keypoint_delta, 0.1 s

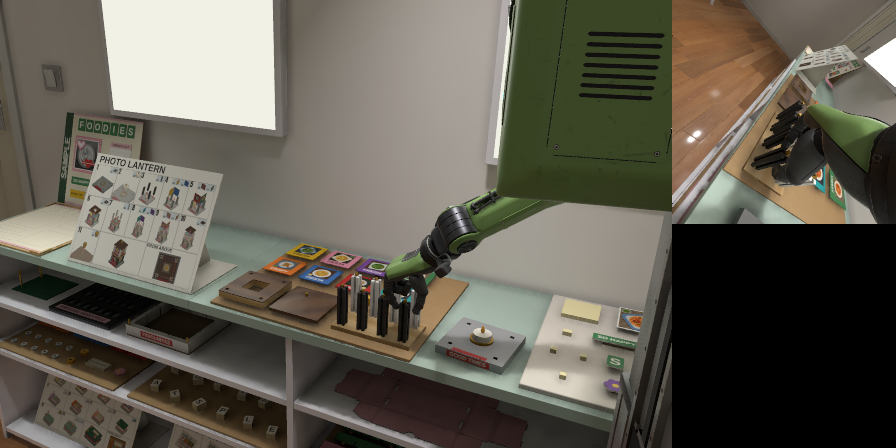R 148 587 1098, 11 98 18, -88 1 48, 15, tips 15 25 124, 15 68 125, 6 44 74, -10 40 66. Base. Camera 685, 0 35 94, 100 -1 0

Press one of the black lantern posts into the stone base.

R499503501496500502504500498t500500500i500500500m500500500r500500500 B500500500
